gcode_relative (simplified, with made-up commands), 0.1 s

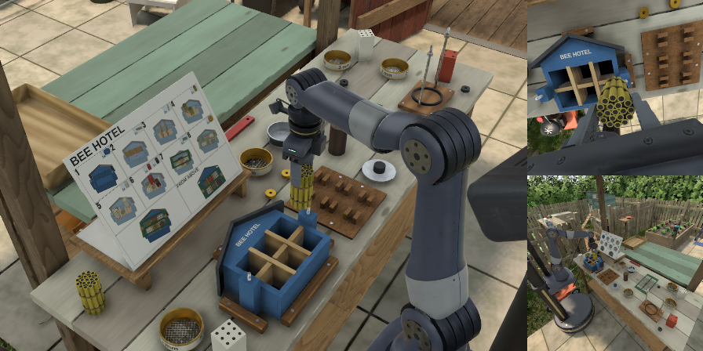R 458 -148 263, 0 0 -100, 11 -99 0, 50. Base. Camera -32 692 1139, 43 -60 -67, -82 -58 0

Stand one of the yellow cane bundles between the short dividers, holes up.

G91 G1 X0.0 Y0.5 Z0.1 A0.0 B0.0 C0.0 S44.6
M100 (base) -1.4 8.6 0.0
